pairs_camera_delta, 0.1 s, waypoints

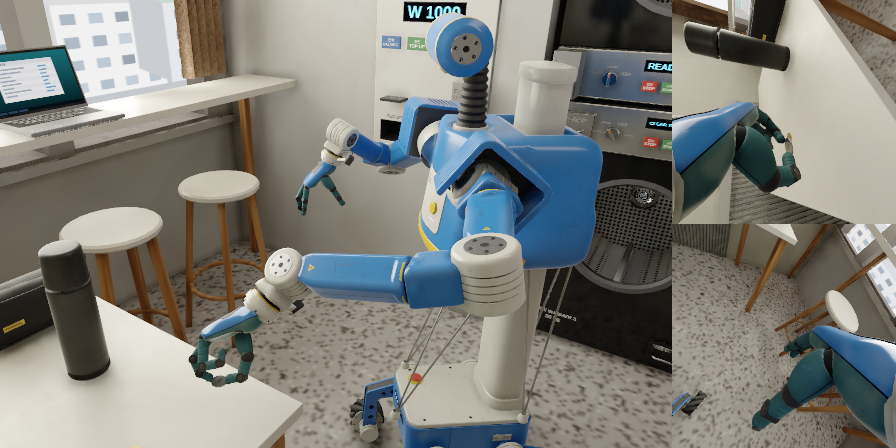R -40 -52 1549, 21 88 42, -97 23 3, 96, tips 15 -12 123, 21 106 124, 4 106 125. L -197 268 872, -11 98 -18, 99 9 -10, 10, tips 18 -29 106, 18 -64 108, 7 -45 65. Base. Camera 679, 0 -91 -42

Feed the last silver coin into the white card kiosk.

R: position x=+0 y=+0 z=+1 rotation rx=-0.3 ry=+0.1 rz=+0.2 | L: position x=-17 y=-101 z=+39 rotation rx=+12.5 ry=-7.7 rz=+1.1 grip=-10 thumb thumb_x=+0 thumb_y=-2 thumb_z=-1 index index_x=+1 index_y=+4 index_z=-1 middle middle_x=+0 middle_y=+1 middle_z=+1 | base forward=+0 left=+0 turn_left=+0.1
